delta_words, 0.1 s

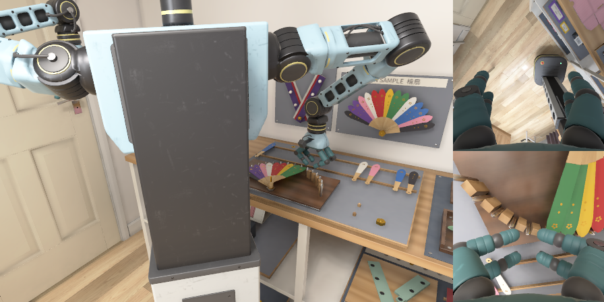R 285 469 909, 0 100 0, -67 0 75, 20, tips 19 -18 109, 19 18 109, -19 18 109, -19 -18 109. L -448 157 874, 0 100 0, 99 0 16, 112, tips 19 66 131, 19 -66 131, -19 -66 131, -19 66 131. Base. Camera 1322, -2 40 92, 100 5 0

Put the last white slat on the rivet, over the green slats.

R right 76 away 15 ccw 6 open 1t500499500i500500500m500500500r500500500 L right 0 B500500500
